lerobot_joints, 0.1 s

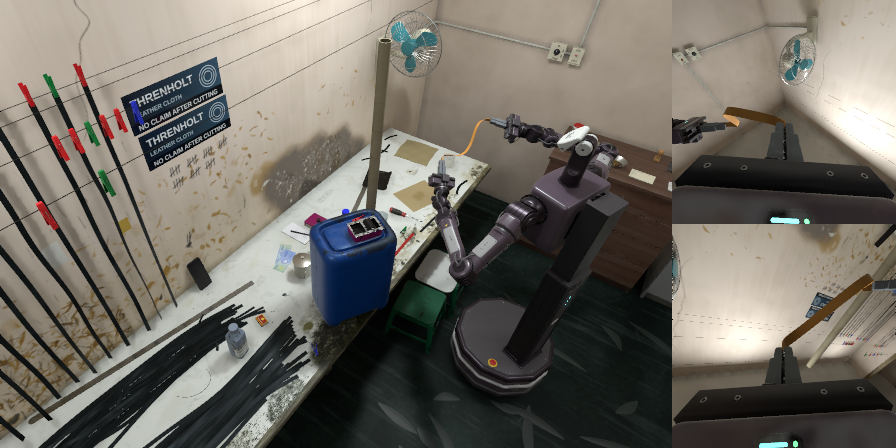R joints 62 74 -51 130 0 -5 63, 522 -89 677, 65 73 24, -59 67 -45, 2. L joints -7 57 -9 124 14 16 41, 531 189 541, 70 -56 44, 49 83 27, 2. Torso joints 698. Base. Camera -554 1500 1706, 60 -40 -69, -55 -84 1
{"right_j1.pos": 61.7, "right_j2.pos": 74.2, "right_j3.pos": -51.4, "right_j4.pos": 129.9, "right_j5.pos": 0.4, "right_j6.pos": -4.9, "right_j7.pos": 62.8, "right_grip.pos": 1, "left_j1.pos": -6.5, "left_j2.pos": 57.4, "left_j3.pos": -9.3, "left_j4.pos": 123.8, "left_j5.pos": 14.3, "left_j6.pos": 16.4, "left_j7.pos": 40.6, "left_grip.pos": 1, "t1.pos": 697.8, "forward.pos": 0.0, "left.pos": 0.0, "turn_left.pos": 0.0}

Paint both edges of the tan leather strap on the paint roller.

{"right_j1.pos": 57.9, "right_j2.pos": 82.2, "right_j3.pos": -50.8, "right_j4.pos": 132.1, "right_j5.pos": -1.0, "right_j6.pos": -7.4, "right_j7.pos": 76.8, "right_grip.pos": 0, "left_j1.pos": -7.2, "left_j2.pos": 66.0, "left_j3.pos": -0.6, "left_j4.pos": 129.8, "left_j5.pos": 5.2, "left_j6.pos": 2.2, "left_j7.pos": 57.6, "left_grip.pos": 0, "t1.pos": 697.8, "forward.pos": 0.0, "left.pos": 0.0, "turn_left.pos": 0.0}
